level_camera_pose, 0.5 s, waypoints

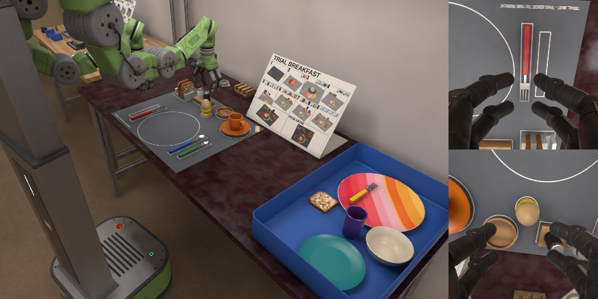R -74 680 1375, 0 100 0, -76 0 65, 58, tips 19 -37 147, 18 37 146, -18 36 147, -18 -37 147. L -361 682 1367, 0 100 1, -64 -1 77, 21, tips 18 18 146, 18 -18 146, -18 -18 146, -18 18 146. Base. Camera 823, 0 60 80, 100 0 0
R482670594500600500424500565058t500500500i500500500m500500500r500500500 L410670592500600501436499577021t500500500i500500500m500500500r500500500 B500500500

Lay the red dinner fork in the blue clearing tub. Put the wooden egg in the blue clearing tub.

R478689594500600500424500565044t500506500i500494501m500495500r500506500 L407692592500600500436500577025t500502500i500497500m500498500r500502500
